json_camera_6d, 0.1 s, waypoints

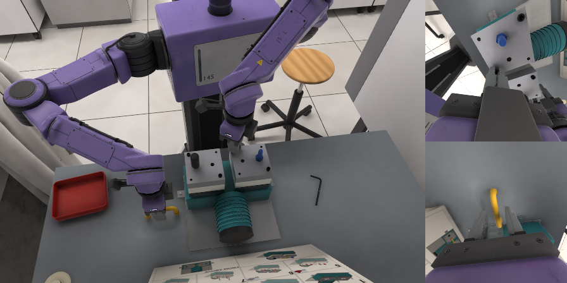R -142 182 791, 1 58 81, -13 -80 58, 39. L 59 13 773, 0 58 82, -46 73 -51, 8. Base. Camera 807, -1 -58 -81
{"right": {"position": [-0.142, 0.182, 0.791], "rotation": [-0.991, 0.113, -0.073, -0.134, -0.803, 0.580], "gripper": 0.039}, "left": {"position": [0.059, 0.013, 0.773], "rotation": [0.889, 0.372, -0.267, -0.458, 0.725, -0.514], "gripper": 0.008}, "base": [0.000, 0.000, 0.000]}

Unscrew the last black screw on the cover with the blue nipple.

{"right": {"position": [-0.142, 0.182, 0.790], "rotation": [-0.991, 0.113, -0.065, -0.130, -0.806, 0.578], "gripper": 0.039}, "left": {"position": [0.059, 0.013, 0.773], "rotation": [0.955, 0.236, -0.180, -0.297, 0.775, -0.558], "gripper": 0.019}, "base": [0.000, 0.000, 0.000]}
